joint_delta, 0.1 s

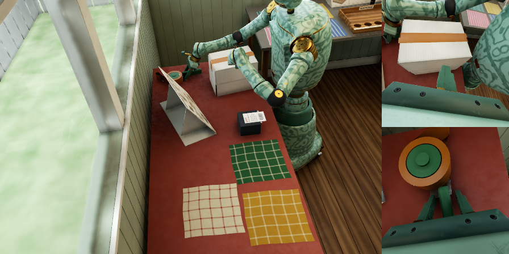R joints 53 20 -36 71 49 -82 45, 682 -222 24, 54 3 -84, 8 -100 1, 48. L joints 72 49 -51 121 139 -91 -9, 383 86 264, -19 -71 -68, -97 24 1, 0. Torso joints 296. Base. Camera 714 1662 1353, 0 -72 -70, -99 11 -11

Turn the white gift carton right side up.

R498512513553525441529504 B500500500
